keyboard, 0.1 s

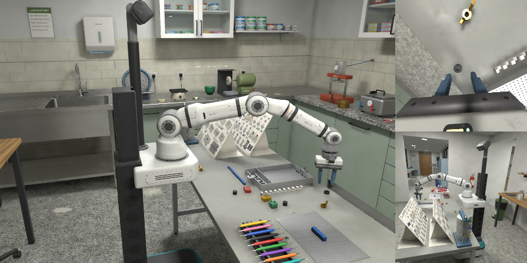R 603 654 1288, 0 100 -1, -98 0 21, 46. Base. Camera 713, 0 30 95, 100 0 0

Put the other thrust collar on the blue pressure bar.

> d2 f3 s1
